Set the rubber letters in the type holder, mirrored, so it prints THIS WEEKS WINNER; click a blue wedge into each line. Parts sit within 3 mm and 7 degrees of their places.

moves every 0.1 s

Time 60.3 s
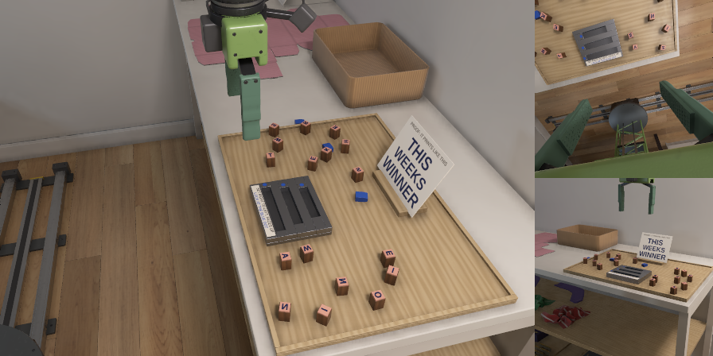C540 R490589388500600500524500403104e390468384

hold
B500500495
B500500484
B500500475
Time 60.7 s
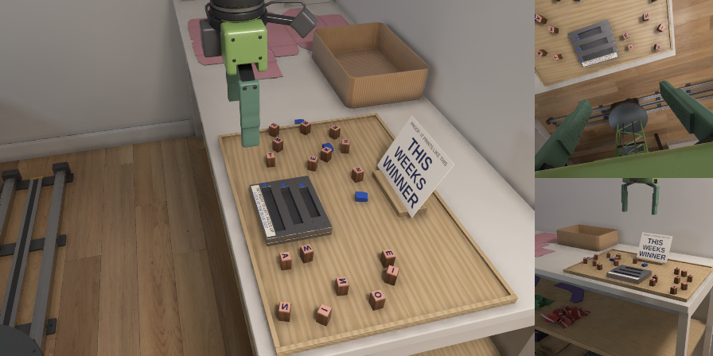C540 R490589382500600500521500402104e390468382

B500500477
hold
hold
hold
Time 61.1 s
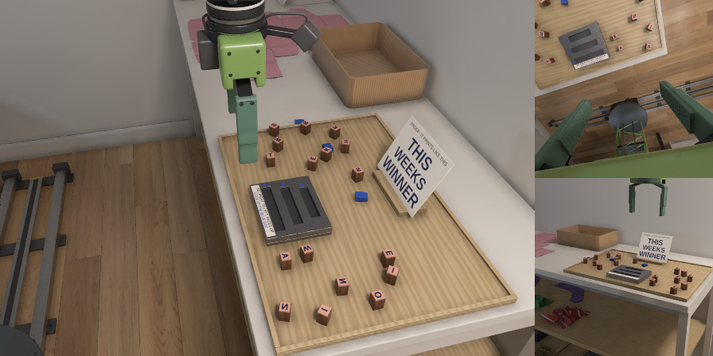C540 R490589376500600500518500402104e390468378

hold
hold
R501505505
R502511512
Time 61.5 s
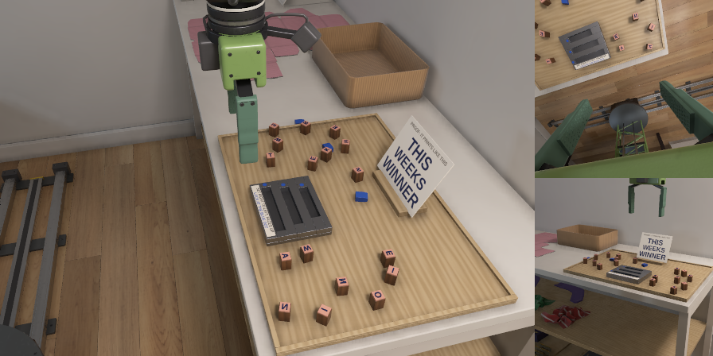C540 R491590378500600500518500402104e390469379

R503520524
R503528534500501500460
R505535541500501500460
R506538545500500500460
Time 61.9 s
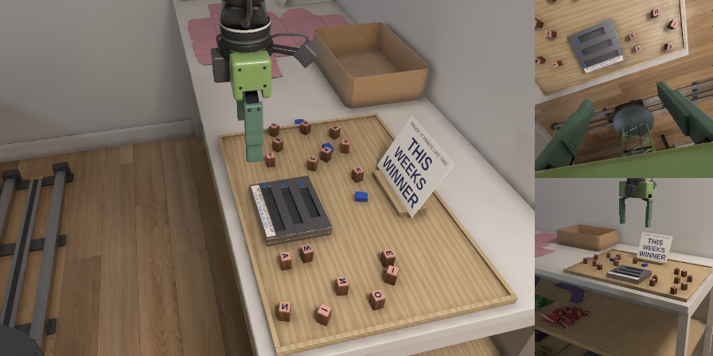C540 R492603393500600500517500401090e397472385

R506538546500500500460
R505539546500501500460
R506539546501501500462
R506538546
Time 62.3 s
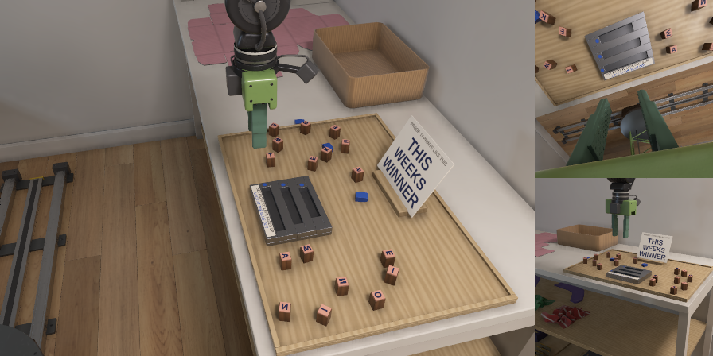C540 R494620413499600500516500401033e407480396

R506538546500501500500
R506539546
R506539546
R505538545501501499500
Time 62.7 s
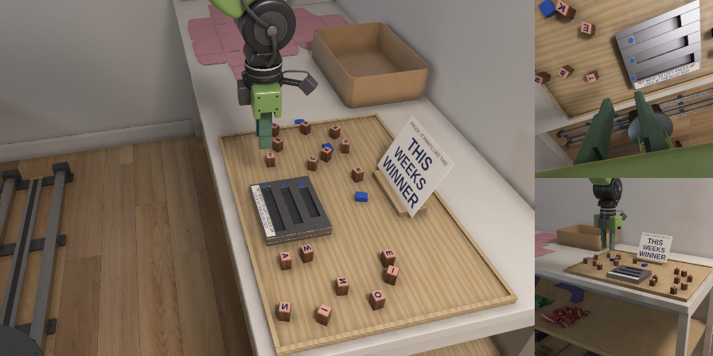C540 R497637433499600499515500401031e417490410

R505536543
R504532538
R503523527
R502513516
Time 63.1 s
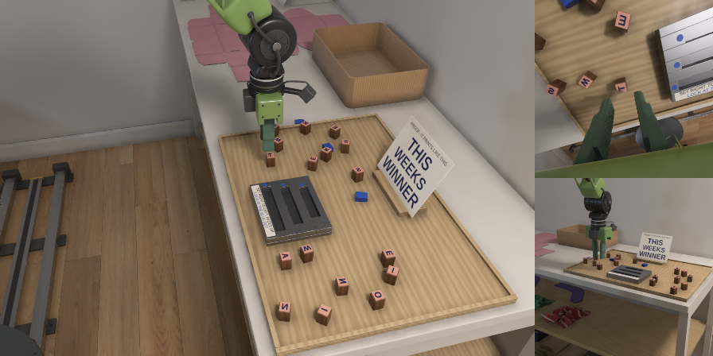C540 R498649447500600500514500401031e424500421

R501505508
hold
hold
R500500499
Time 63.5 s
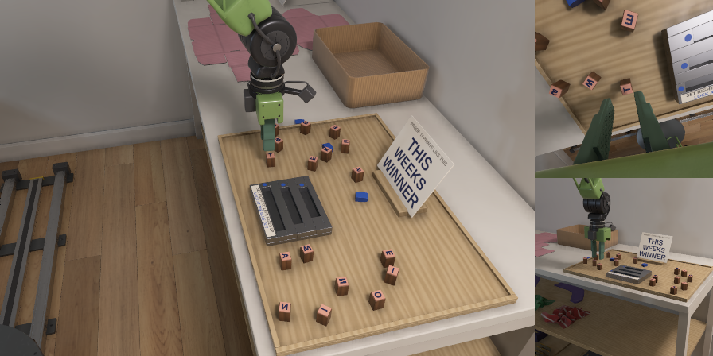C540 R498650448500600500514500401031e425501422

R500502499
R501506497
R501512496500499501500
R501517497
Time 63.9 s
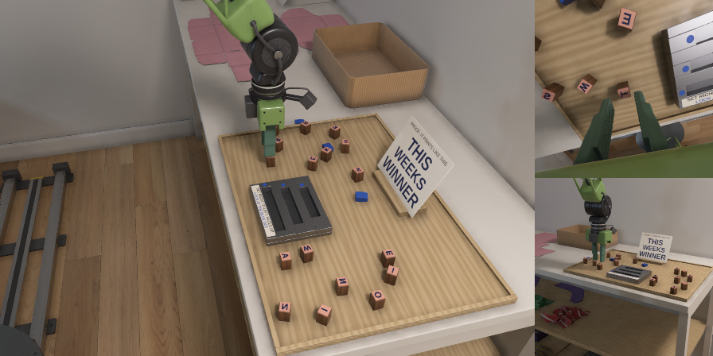C540 R498654447499600500515500401031e427502422

R501518498499499500500
R500515499
R500511500500500500481
R500506500
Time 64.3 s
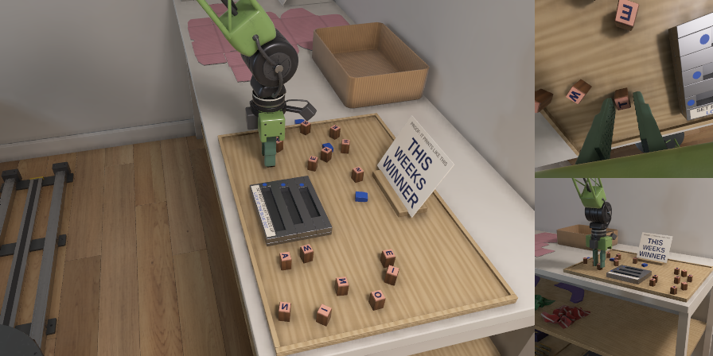C540 R499659447499600500516500401022e430506423

hold
hold
hold
R500500500500500500493
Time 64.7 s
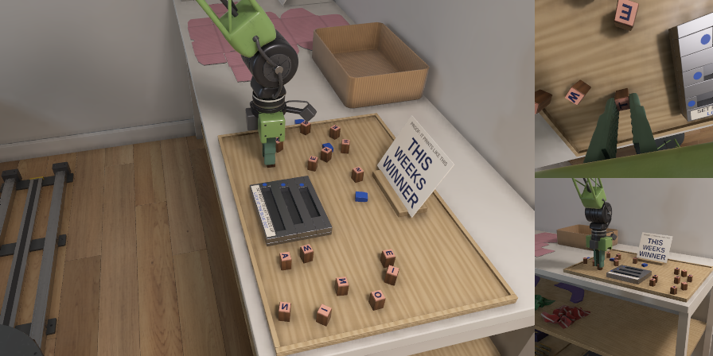C540 R499659447499600500516500401017e430506423

R501499500500500500504
R502493498500503500500
R503486493500508499500
R508480483501518498500
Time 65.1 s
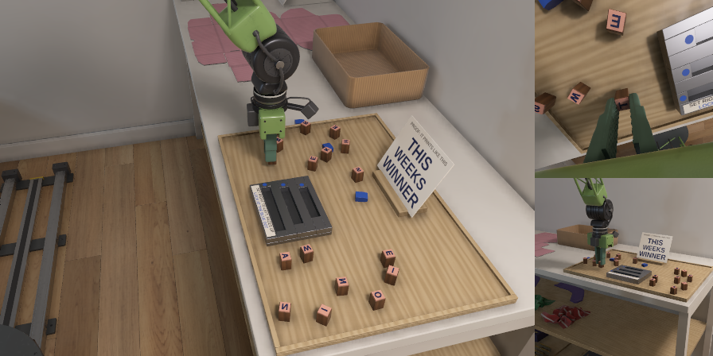C540 R500655445501600500507500400017e429505422

R514479474501528498500
R519486465501538498500
R521494460502544497500
R522499457503546497500
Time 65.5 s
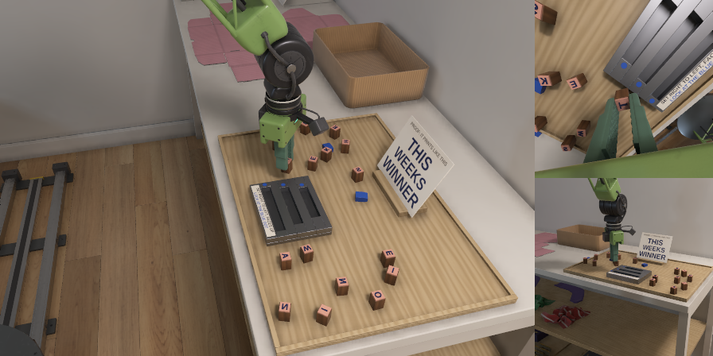C540 R508650429504600501451503413017e429502412

R522499457503547497500
R522499459503545497500
R520500462504542498500
R516503470503533498500
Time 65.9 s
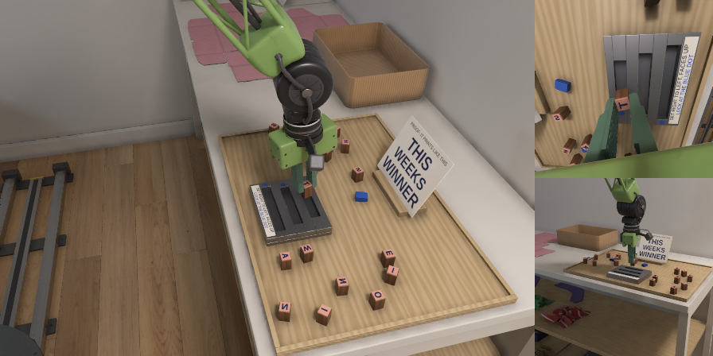C540 R517650412509600503408509461017e433503400

R511505479502523498500
R506506490501512499500
R502505496500505500500
R500504499500501500500
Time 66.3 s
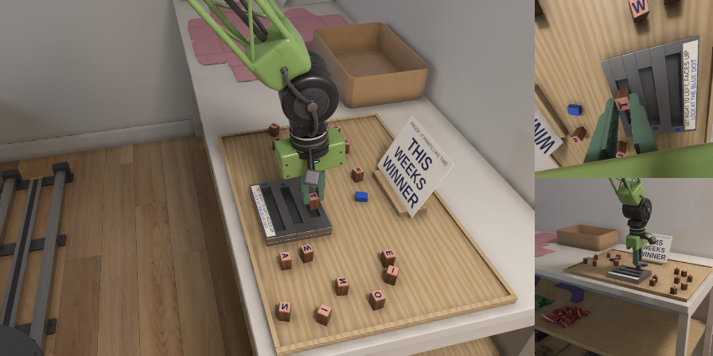C540 R520653408510599502403510477017e435505397

R500501500
hold
hold
hold
R500502500
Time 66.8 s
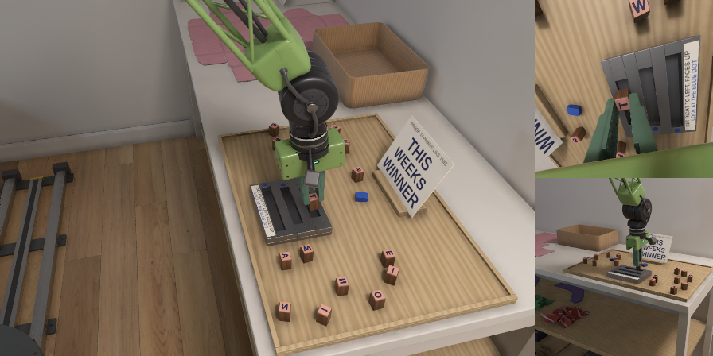C540 R520653408510599503403510476017e435505397

R500505499
R500506499
R500504498
R499502498500500501500
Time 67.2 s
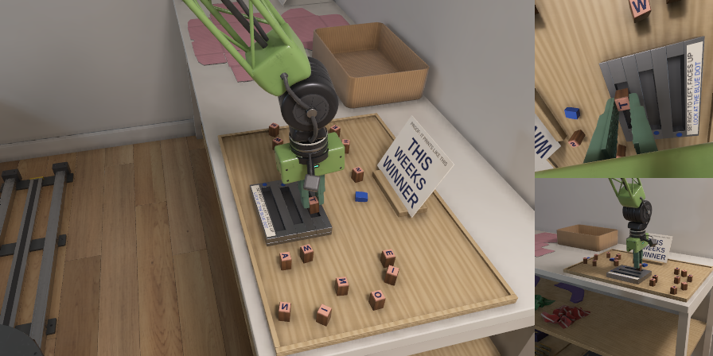C540 R520655408510599503403510476017e436506396

R499502497499500503500
R500503497499500504500
R501505497499500505500
R501505497499500505500
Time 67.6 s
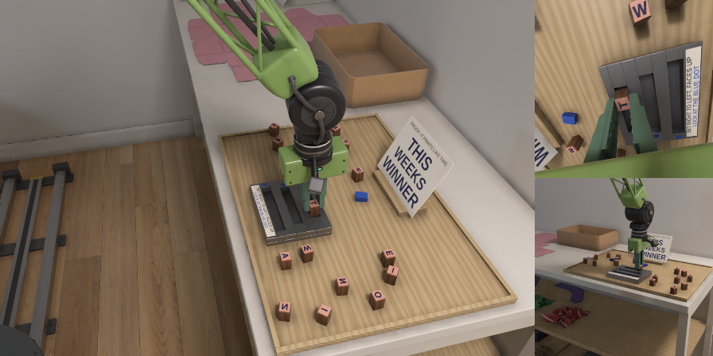C540 R520656407505600501403505476017e438508396

R501505497499500504500
R500504497499500503500
R500503498
hold
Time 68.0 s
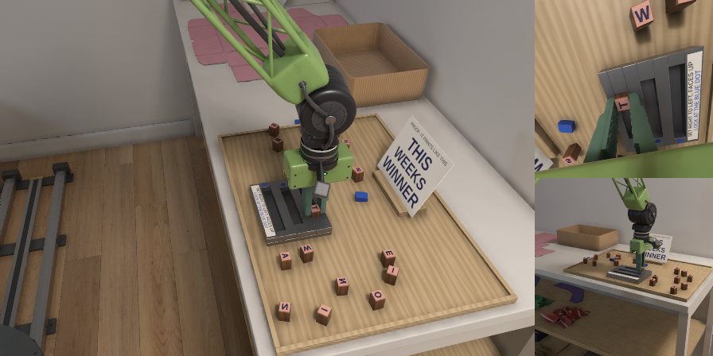C540 R520658406500600500403500476017e440511396

R500500500
hold
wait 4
R500500500500500500510
R500500500500500500508
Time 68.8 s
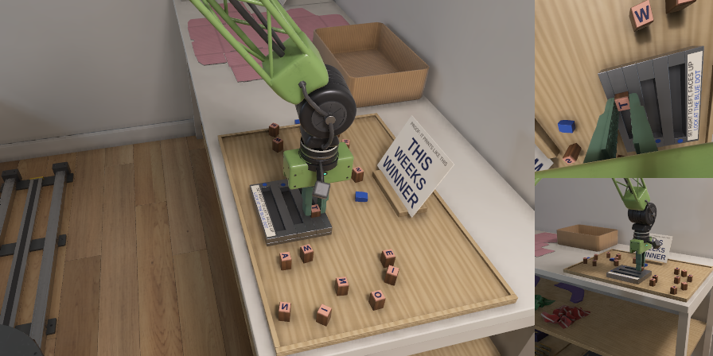C540 R520658406500600500403500476020e440511396

hold
hold
R500498500
R501492500
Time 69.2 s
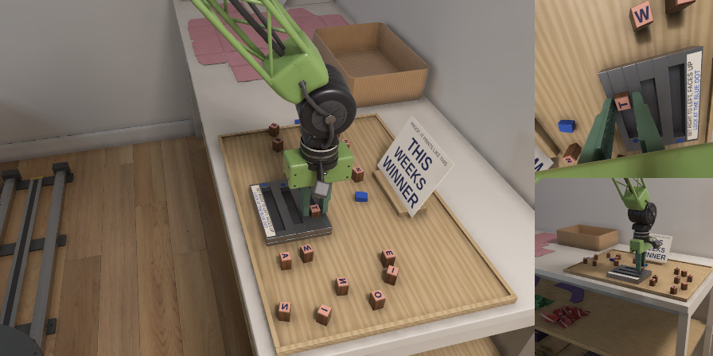C540 R520657406500600500403500476025e440511396

R502486503
R505482512500503500500
R509483524500505500503
R515490539500508500503
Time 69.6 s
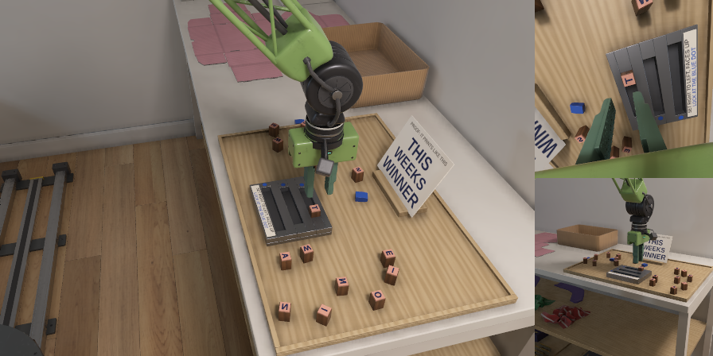C540 R523650413500600500402500481028e438509399

R521497550500510500500
R524500557500512500500
R524499559500512499500
R524500560500512499500
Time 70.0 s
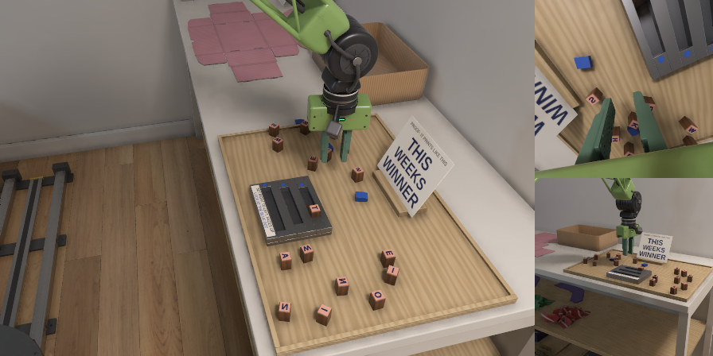C540 R533649438500600500400500499028e441516413

R524502558500512500500
R522505550500511500500
R517508541500508500500
R511509527501505499500
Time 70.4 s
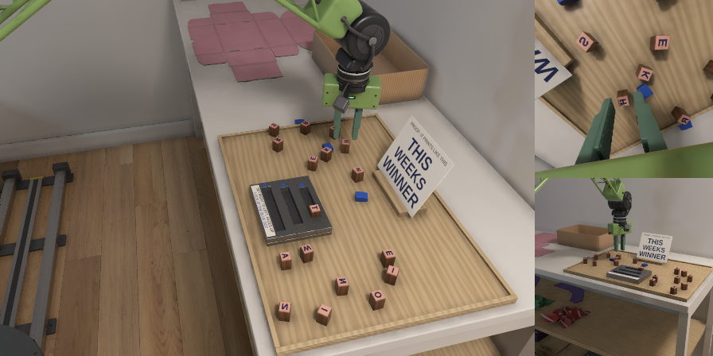C540 R541652458500600499401500513028e446528426

R506508514501503499500
R502503504
hold
hold
hold
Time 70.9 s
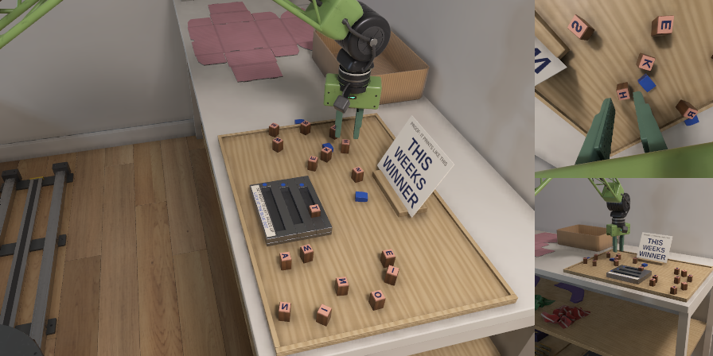C540 R542653460501600500401501515028e447531428

R500505497
R499509494500501501500
R499512495
R499512497
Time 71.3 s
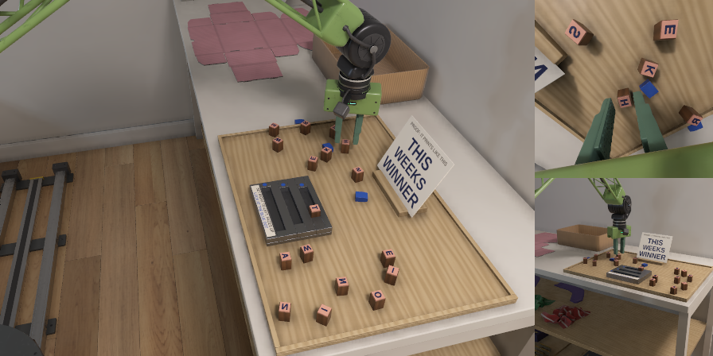C540 R541656458500600500401500516028e448532427

R500509499
R500507499500500500483
R500504500
hold
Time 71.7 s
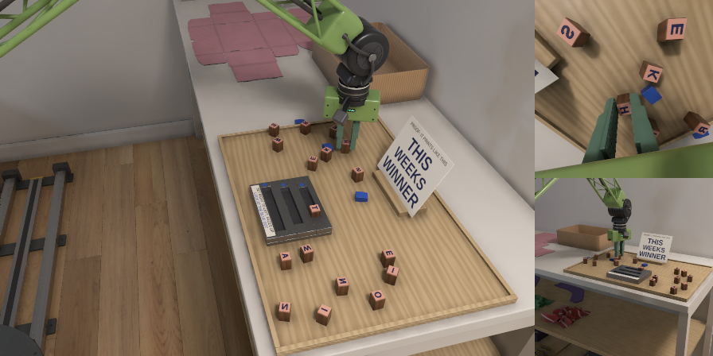C540 R541659458500600500401500516018e449534427

hold
R500499500
R499493499500497500493
R498486497500493500504
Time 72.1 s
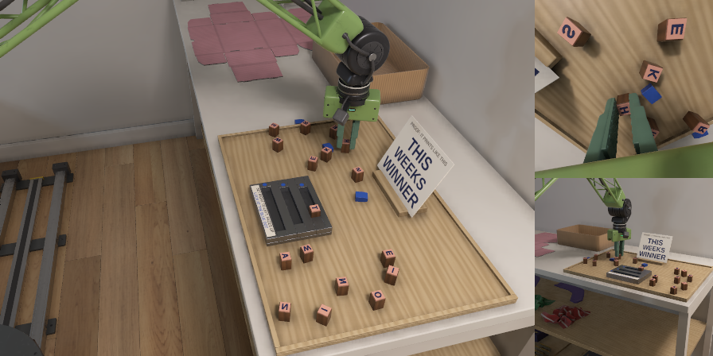C540 R541658458500600500401500514017e449533427

R496480493500485499500
R495479488500476499500
R493485485500469499500
R492494483500464499500
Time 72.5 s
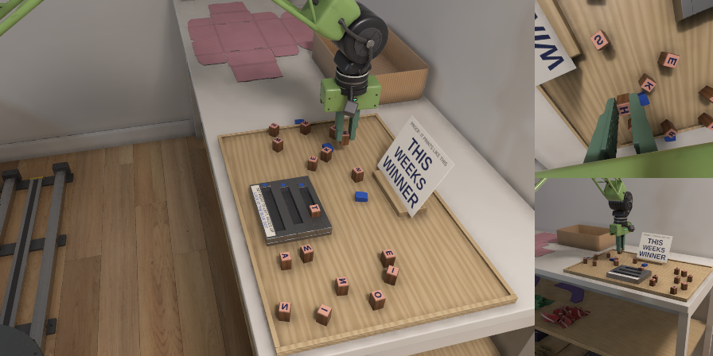C540 R540651454501600500401501487017e445526424

R491499483500462499500
R491499483500462499500
R492499483499462499500
R492500482499462499500
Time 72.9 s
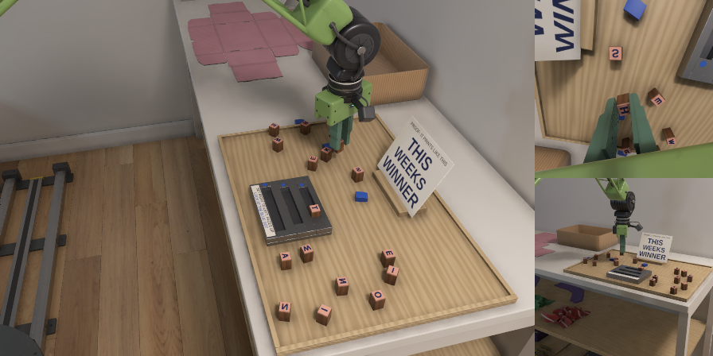C540 R535650446503600501428503431017e443520419

R491501482499462499500
R491499482499461498500
R492499483499461498500
R491500482498462499500
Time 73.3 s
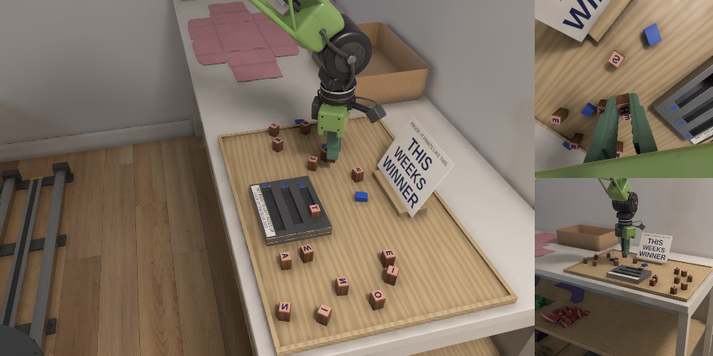C540 R532650438505600502477503403017e441516414

R491501482498462499500
R491500483498462499500
R492499483498462498500
R492500482498462498500
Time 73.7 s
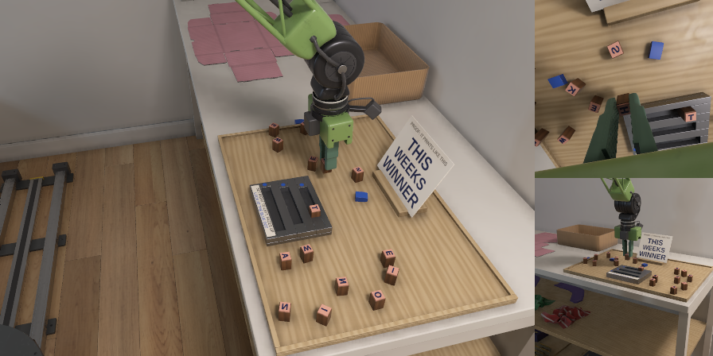C540 R528650431506600502534500406017e439512410

R491500482498462499500
R491500482497462499500
R491499483497461498500
R492499482497461498500
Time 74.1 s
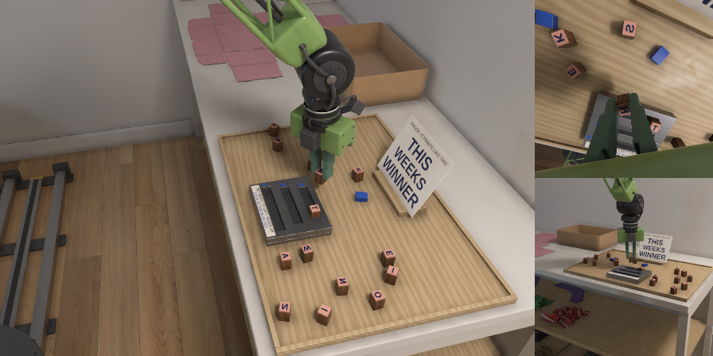C540 R524650423507600502579495439017e437508405

R492500482497462499500
R491500482497462499500
R491500483497463498500
R492503485497466498500
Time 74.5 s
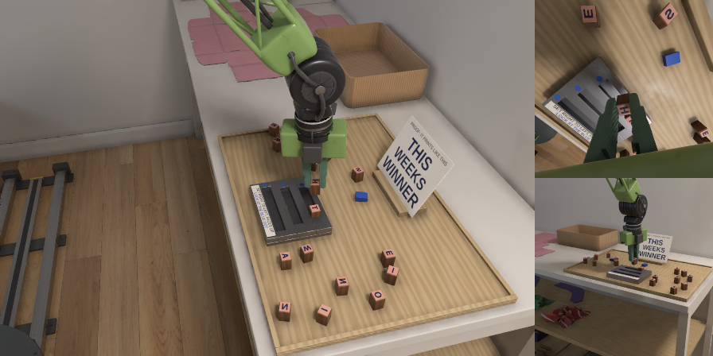C540 R521650415509600502599491492017e435505401

R494506487497471499500
R496507491498481499500
R497507495499490499500
hold
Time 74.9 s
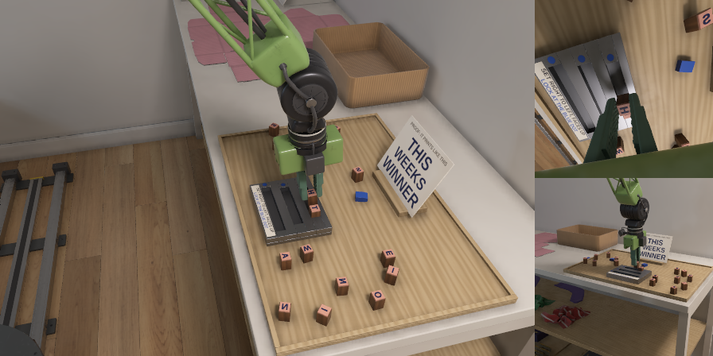C540 R519653411510599502597490522017e435505398

R500502500500499500500
hold
R501500500
hold
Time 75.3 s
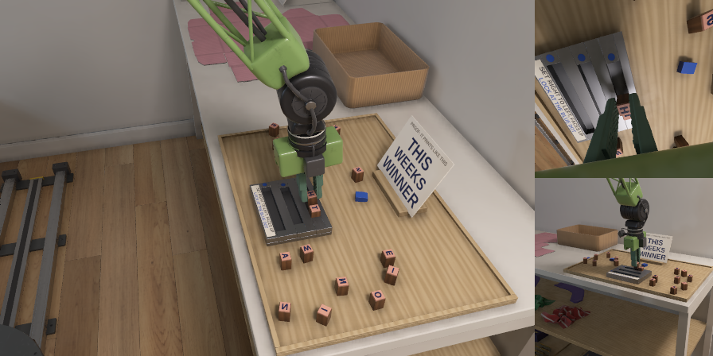C540 R519653411510599502597490523017e435505398

R500502500
R500504500
R500504499500499500500
R499502499500499501500
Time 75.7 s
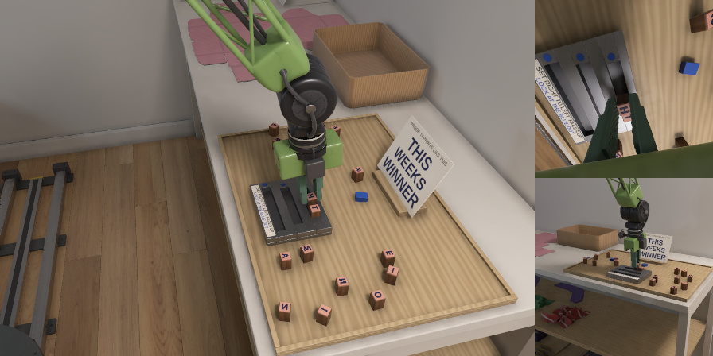C540 R519655411510600502597490524017e436506398

R499502499499500503500
R500504499499500505500
R501506498499500506500
R501506498499500505500
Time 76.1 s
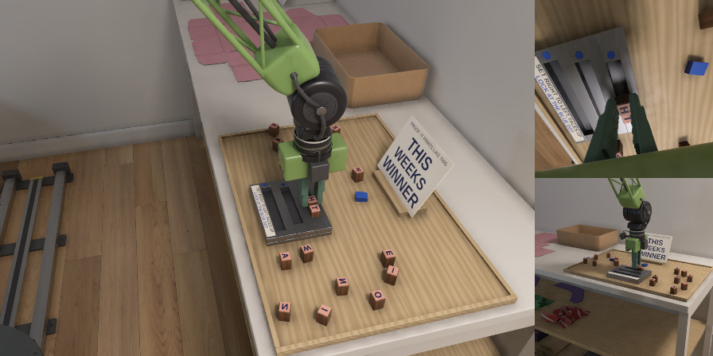C540 R519656410502600501597498524017e438509398

R501505499499500504500
R500503499
hold
hold
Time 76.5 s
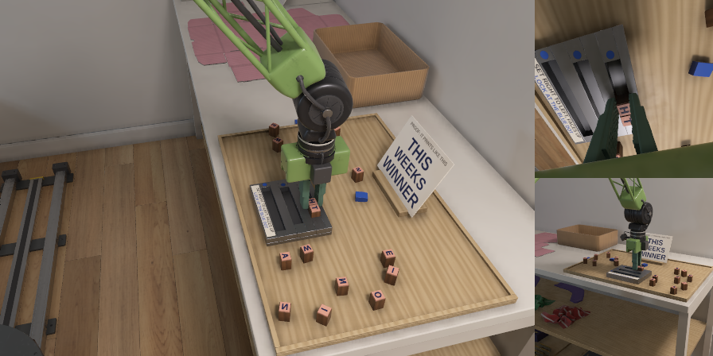C540 R519657410500600500597500524017e440511399

R501500499500500500510
R501500499500500500508
R500500500
hold
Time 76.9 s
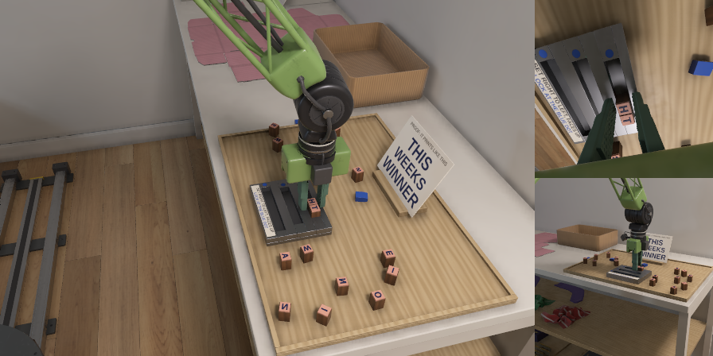C540 R519657410500600500597500524025e440511398

R500497500
R500491499
R502484497500505500500
R506481493500512500500
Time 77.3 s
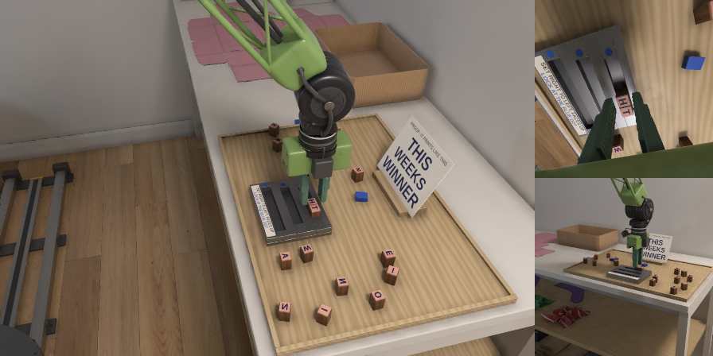C540 R519654409500600500598500521025e438509398

R511485486500522500503
R516492478500534500503
R520498473500542500500
R522500472500545500500
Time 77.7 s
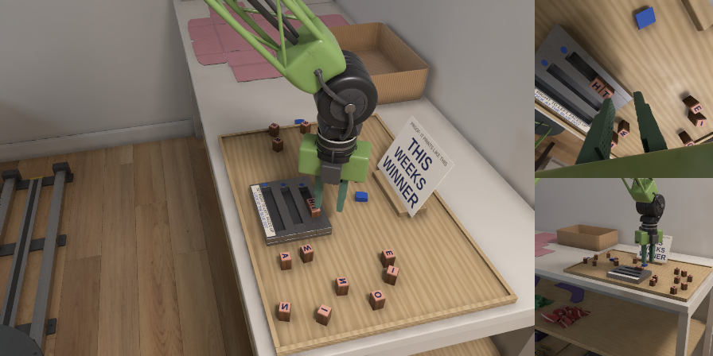C540 R527650399500600500594500467028e440510392

R522500472500545500500
R521500472500544500500
R521501472500544500500
R521500473500544500500
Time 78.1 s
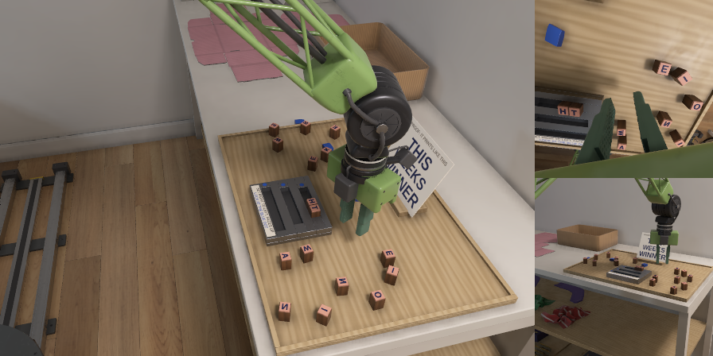C540 R535650389500600500561500421028e444515385

R521500473500544500500
R521500473500544500500
R521501473500543500500
R519502474500540500500
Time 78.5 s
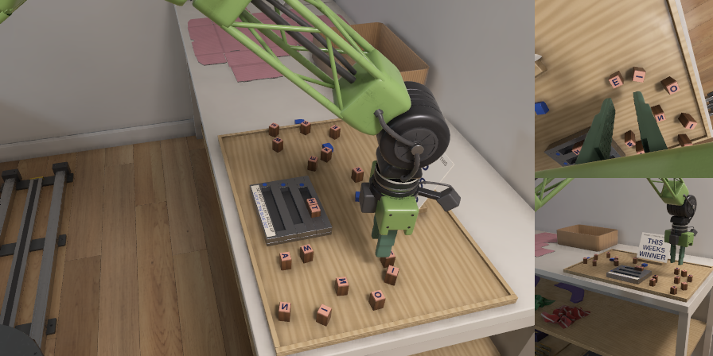C540 R546649376500600501492501400028e449521378

R517507477500536500500
R513509484500526500500
R507508491499515500500
R503505496499507499500
